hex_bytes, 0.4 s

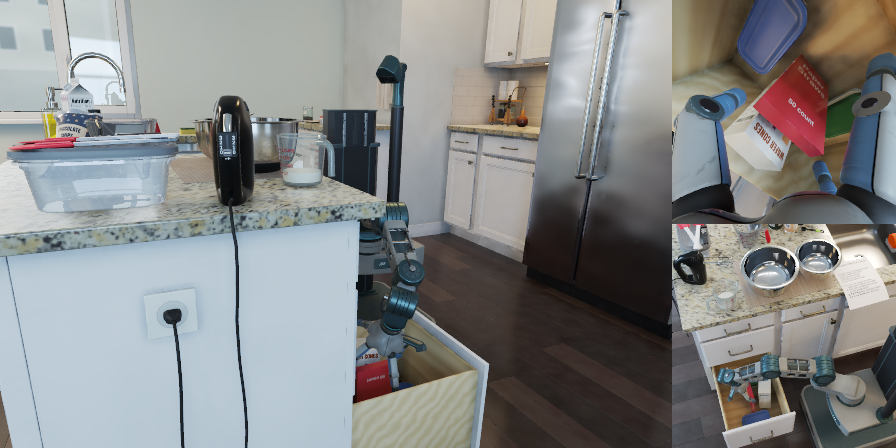R 123 720 1140, -18 89 42, -91 1 -42, 133, tips 0 -76 158, 124 0 139, 0 76 159, -123 0 139. Camera 957, 0 27 96, 100 -1 0

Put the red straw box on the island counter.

8DE81B9717F87B78112658007D17F28008008008008487F6800800800
